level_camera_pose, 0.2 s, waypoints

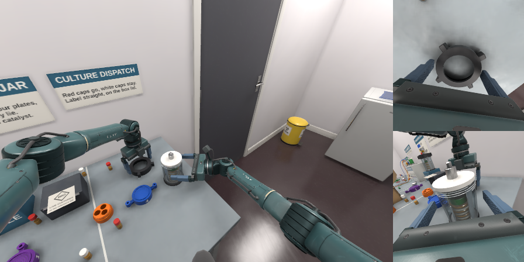R -82 486 440, -98 12 13, 13 0 99, 110. L -275 532 500, -1 100 -1, 56 1 83, 110. Base. Head 2 34. Camera 564, 0 56 83, 100 0 0
R479621360402512513513500599110 L431633375499600499556501583110 B500500500 E500500

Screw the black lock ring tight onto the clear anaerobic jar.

R475623361402511513513501599110 L431637375499600499556501583110
